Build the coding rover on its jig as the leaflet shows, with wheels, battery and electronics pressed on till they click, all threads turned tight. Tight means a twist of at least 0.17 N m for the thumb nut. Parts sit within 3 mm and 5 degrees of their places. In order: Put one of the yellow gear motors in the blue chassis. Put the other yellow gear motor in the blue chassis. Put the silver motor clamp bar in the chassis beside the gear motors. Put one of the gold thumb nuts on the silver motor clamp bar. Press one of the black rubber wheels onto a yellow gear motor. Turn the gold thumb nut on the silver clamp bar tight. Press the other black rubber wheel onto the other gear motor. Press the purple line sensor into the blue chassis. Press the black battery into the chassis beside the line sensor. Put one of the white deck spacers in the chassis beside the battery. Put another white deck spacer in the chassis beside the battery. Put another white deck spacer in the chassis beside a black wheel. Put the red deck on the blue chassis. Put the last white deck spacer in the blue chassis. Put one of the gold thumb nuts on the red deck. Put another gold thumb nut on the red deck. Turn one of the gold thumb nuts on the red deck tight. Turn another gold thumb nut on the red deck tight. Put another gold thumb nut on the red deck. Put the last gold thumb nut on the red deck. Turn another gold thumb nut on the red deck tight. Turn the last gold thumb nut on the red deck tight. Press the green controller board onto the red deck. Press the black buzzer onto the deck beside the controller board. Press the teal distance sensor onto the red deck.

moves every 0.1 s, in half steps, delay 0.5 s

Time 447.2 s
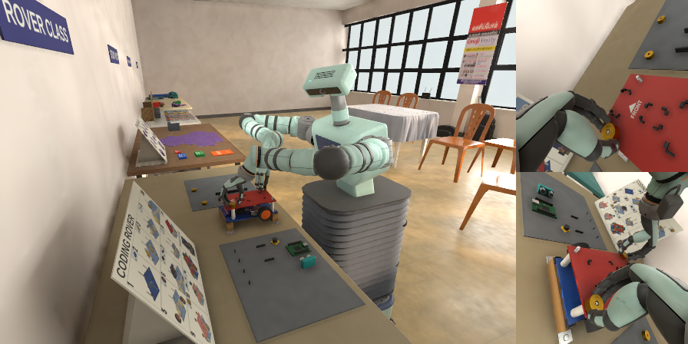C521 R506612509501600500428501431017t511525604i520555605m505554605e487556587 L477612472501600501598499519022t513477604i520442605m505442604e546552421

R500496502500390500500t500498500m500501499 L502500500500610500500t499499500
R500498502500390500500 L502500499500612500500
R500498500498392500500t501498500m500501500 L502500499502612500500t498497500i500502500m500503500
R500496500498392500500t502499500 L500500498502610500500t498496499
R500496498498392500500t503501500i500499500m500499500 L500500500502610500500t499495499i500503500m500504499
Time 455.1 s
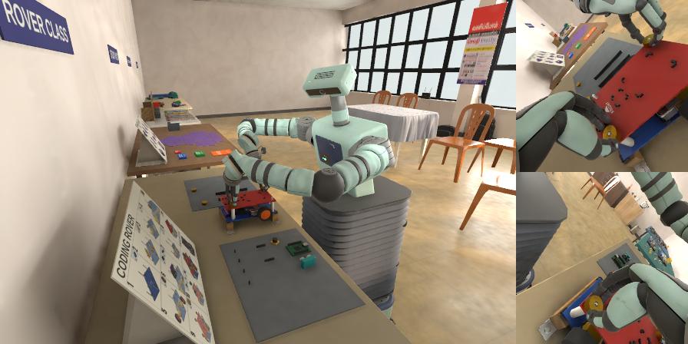C521 R505612509500600500533500405018t511524604i520554605m505555605e490563603 L477611472501600499558498418023t512478604i520442605m505442605e551568414

R504496499501610502500t501503499i500499499m500498499 L502498500498390501500t500496500i500504500m500505500
R502496499501594504500t500499500i500501500m500501500 L502500500498406501500
R502494499501516504500i500501500m500501500 L502500500498484501500i500501500m500501500
R504490501501434502500t500498500i500502500m500502500 L502498500498566500500t501493498i499502499m500503498
R501492502502398500500t500498500i500503500m500502500 L502498500499602498500t501488496i499504498m500505497
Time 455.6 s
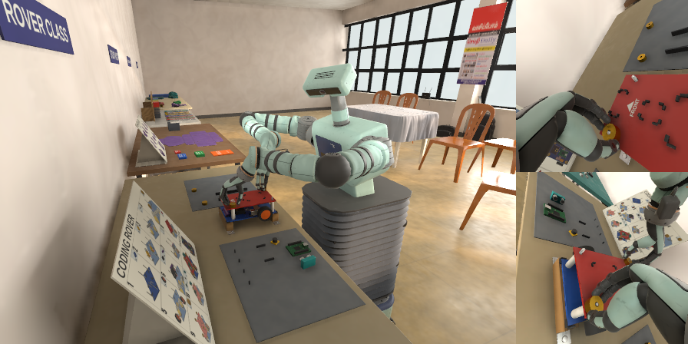C521 R506612509501600500435501424018t511524604i521554605m505555605e488555590 L477611473501600501600499509022t513477604i520443605m505443605e547557419

R500496502500390502500 L502498500500610500500
R500498502500390502500i500503500 L502498499500610500500t500489497i499506499m500507498
R500498502500390500500t501499500 L502496499500610500500
R500496500498390500500t502499500 L500498498502608500500
R499496498498390500500i499500500 L500498500502608500500
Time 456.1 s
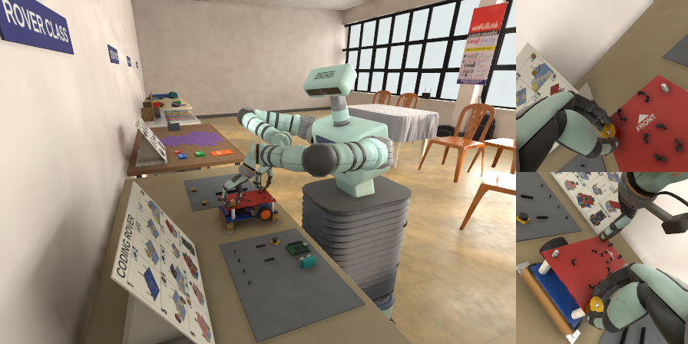C521 R506612508501600500425501434022t511522604i521555605m505558605e488556591 L477612473501600500597499524018t514475604i520444605m505444605e547558418

R499496498498390500500t502504500i499497500m500498500 L500498500502610500500
R502498499499390498500t501501500i499498500 L502498500502610500500t499492498i500504499m500505498
R502500500500390500500t500503500i500495500m500495500 L501498502500610500500t499497500i500501500m500501500
R502502500500398500500t500501500i500499500m500499500 L501498502500602500500t500501500i500499500m500499500
R504500499500438500500t500506499i500498499m500498499 L503498503500564500500i500498500m500498500
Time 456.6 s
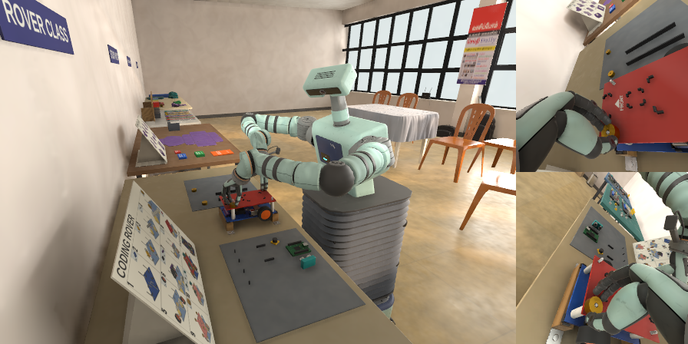C521 R506612509499600501519501402026t512521604i521559605m505559605e490562602 L477612472501600499569499428016t514474604i520445605m505445605e551568414

R504500501500478502500t501510497i499496498m500497498 Lt499501499i500497500m500497500
Rt501512497m500496498 L505498503498504501500t499501500i500497500m500497500
Rt501513497i499495499m500496499 L504498501t498501500
Rt501512497
R502496500502508500500t501515496i500494499m500496499 L504496501498492500500
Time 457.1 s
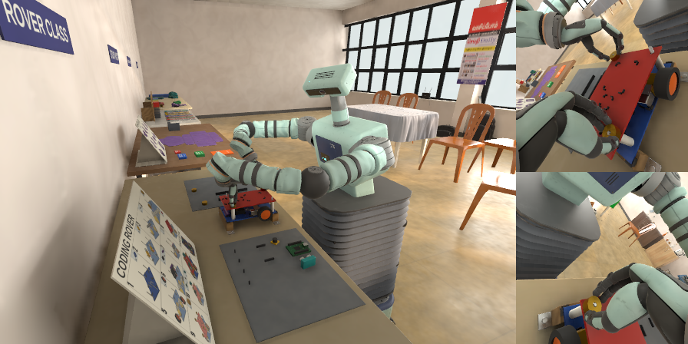C521 R506612508501600499592499461021t513522604i520555605m505555605e487569587 L476612472500600501479501402019t515476604i520445605m505445605e538572430

R504498501502546500500t502522492i499490497m499492497 L504494501498454500500t499500499
R504498501502588500500t502523491i499489496m499491496 L504492501500412500500e546496437
R504498501500606500500t504524491i498488496m499490496 L504492501500394500500e556484431
R504498501500610502500 L504494499500392500500t500501500
R504498501500610502500 L502498499501392502500
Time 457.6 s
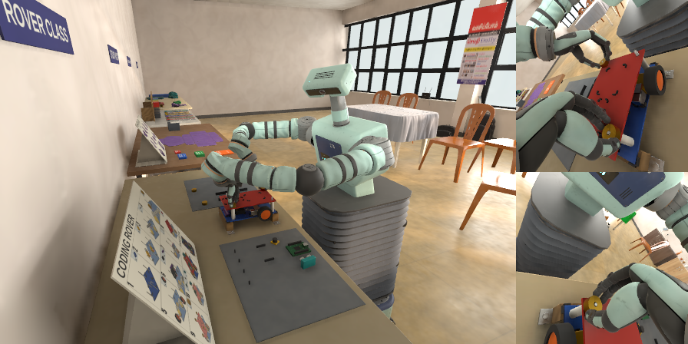C521 R505612508501600499593499464018t513524604i519555605m506554604e487569587 L476612472500600500476500403024t514478604i520442605m505442605e538572430

R504498501500608500500 L502496499501392502500t499502501
R506498501498608500500t506522492m500492497 L504496501502392500500
R506498499498610500500t506520493i499490497 L502496500502390500500t499499501i500501500m500501500
R504498499498610500500t506519494m500492497 L501496502500390502500t500495499i500503499m500503499
R504496499500610502500t505514496i499493498m500494498 L500496502500390502500t500498500i500502500m500502500
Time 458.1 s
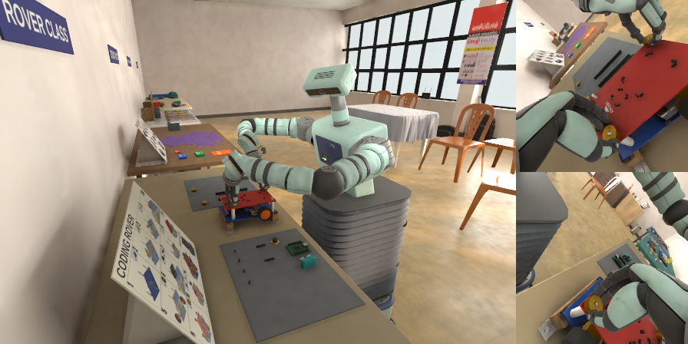C521 R505612509499600501533501406016t510525604i520554605m504553604e490561602 L477611472501600498558498419024t513478603i520441605m505441605e551566414

R505496497500610502500t502505499i499498499m500498499 L500498500500390500500t500496500i500504500m500504500
R505496497500594502500t500499500i499500500m500501500 L502500499498406500500m500499501
R504494499500516502500t500499500i499501500m500501500 L502500499498484501500t501495499i500501500m500502499
R504492499500434502500t500498500i500502500m500502500 L502498500498566500500t502485495i499505498m500506497
R502492499500400500500t500498500i500502500m500502500 L502498500498602500500t503477491i498510496m500511495
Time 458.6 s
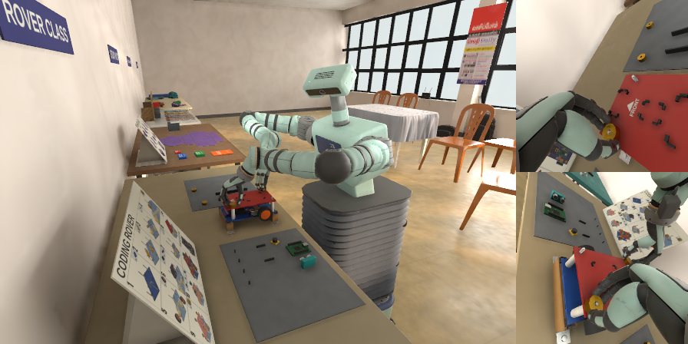C521 R505612509501600500435501424016t510525604i521554605m504553604e488554590 L477611473501600501600499509022t513478604i520443605m505443605e547554420

R502496500500392502500t500497500i500502500 L502498499500610500500
R501498502500390502500i500501500m500501499 L502498499500610500500t502479492i499512496m500511496
R500498502500390500500t500498500 L502500500500610500500t502485494i499509497m500510496
R500496502498392500500t501498500m500501500 L502500500502610500500t502484494i499509498
R500496500498392500500t502499500m501501501 L502502500502610500500t502483493m500511496
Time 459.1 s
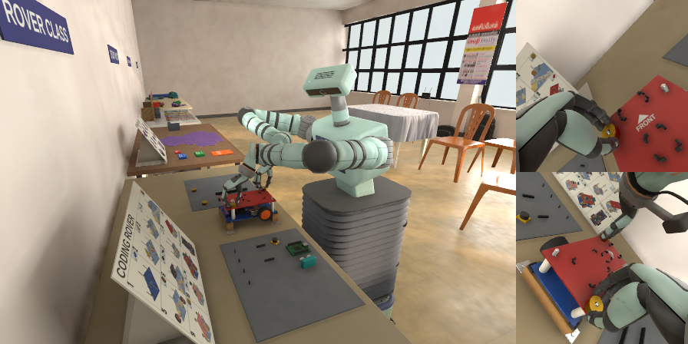C521 R506612508501600500425501434021t510523604i520557605m504557605e488555591 L477612473501600500597499523017t513474604i520444605m505445604e547556419

R500498498500390498500i500501500 L500502500502610500500
R500498498500390498500 L502502500502610500500t502485493i499506498m500509496
R502496499498390500500 L502502500500610500500t501490496i500502499m500505497
R504496501498398500500t501500500 L501500502500596500500t500501500i500496501m500499499
R504496501500436500500 L503498503502526500500t499509502i501492502m500495501e481516528
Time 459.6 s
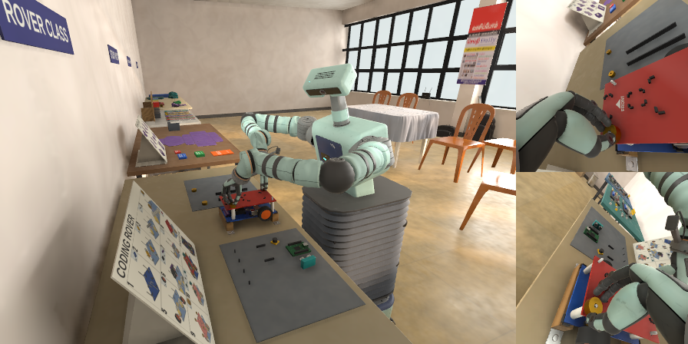C521 R506612509499600501519501402025t510520604i520558605m504558604e490562602 L477611472501600499569499428010t513470603i519449604m505446605e551566414

L503496503500450500500t498511502i501492502m500494501
L504496499500418500500t498512502i501491502
L504498499501410502500t498511501i500497500m500498500
L502498500501410502500t499504500
L502498500502410500500t500499500i500501500
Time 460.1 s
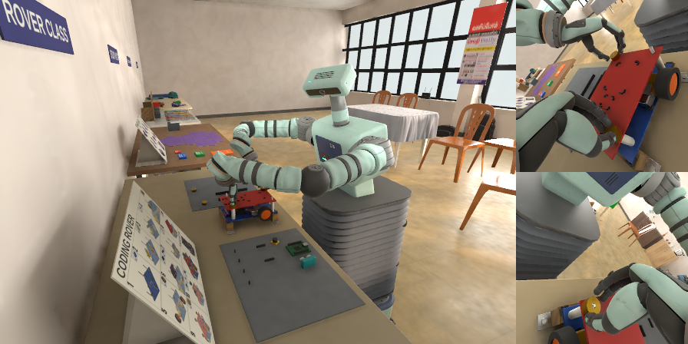C521 R506612508501600499592499461026t512520604i520559605m505559605e487568587 L476611473500600499486499401011t515471603i519449604m505446604e540572427

L501496502502410500500i500501500
Rt500502500i500498500m500499500 L501496502500410500500t501496500i500503500m500502500
Rt501505500m500497499 L502496500500410500500t501492498i500503499m500503499
Rt500501500i500499500m500498500 L502496500500416500500t500497500i500502500m500502500
R502502500t500498500i500496500m500495500 L501500502501448502500t500495500i500505500m500504500
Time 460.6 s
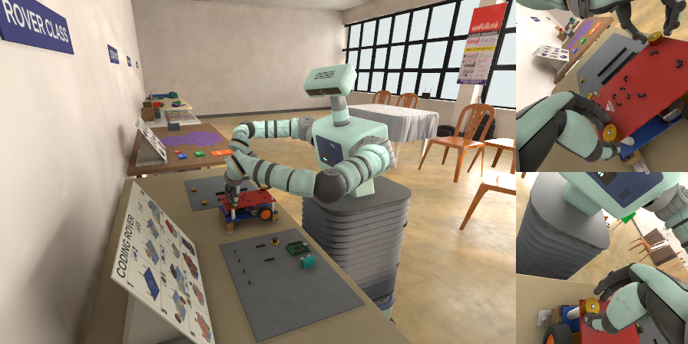C521 R506611508501600500594499465027t512520604i520559605m505559605e487568586 L477611472500600499560499420030t512483605i520440605m505441605e552568414

R502506500 L501502502500482502500m500504501
R502504500i500496500m500496500 L502502499t500496500i500505500m500504500
R502500500500506500500t500502500i500501500m501500500 L502502499500506498500t501495498i499502499m500502499
R502498500500540500500t501511498i499497499m500497498 L502502500500540498500t501485495i499507498m500506497
R502498500500576500500t502520495i499493498m500492497 L502502500500578498500t502477491i498511496m499510495
